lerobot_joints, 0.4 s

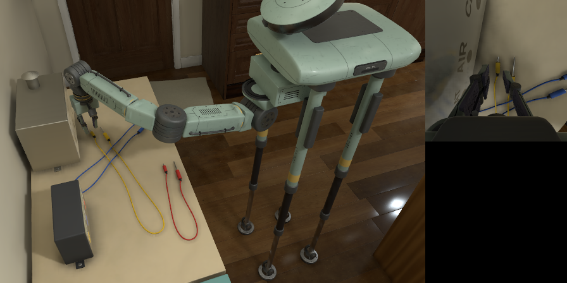R joints -16 104 86 70 -104 -93 20, 805 -237 920, 3 -10 -100, -97 -24 0, 28. Torso joints 598. Base. Camera 780 910 1859, -28 -67 -69, -93 36 3
{"j1.pos": -15.9, "j2.pos": 104.2, "j3.pos": 86.4, "j4.pos": 70.4, "j5.pos": -104.2, "j6.pos": -92.6, "j7.pos": 19.8, "grip.pos": 23, "t1.pos": 597.7, "forward.pos": 0.0, "left.pos": 0.0, "turn_left.pos": 0.0}

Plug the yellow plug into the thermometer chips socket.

{"j1.pos": -17.9, "j2.pos": 101.7, "j3.pos": 87.9, "j4.pos": 74.6, "j5.pos": -102.7, "j6.pos": -89.4, "j7.pos": 19.3, "grip.pos": 23, "t1.pos": 598.7, "forward.pos": 0.0, "left.pos": 0.0, "turn_left.pos": 0.0}
